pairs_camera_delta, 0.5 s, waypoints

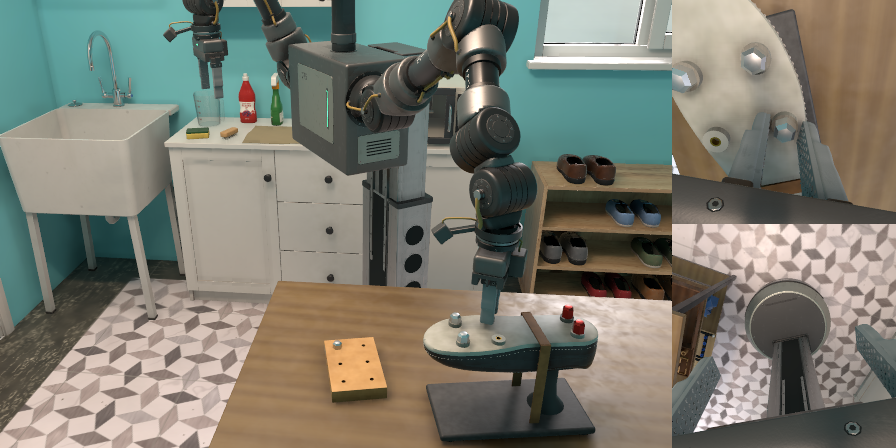R -306 -334 1517, 1 91 42, -44 -37 82, 110. L 245 139 986, 1 91 42, 40 -39 83, 24. Camera 726, -1 -91 -42

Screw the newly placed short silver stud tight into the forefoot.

R: position x=+0 y=+0 z=+0 rotation rx=+0.0 ry=+0.1 rz=+0.0 | L: position x=-1 y=-1 z=+1 rotation rx=+0.0 ry=+1.9 rz=+0.9 grip=-14
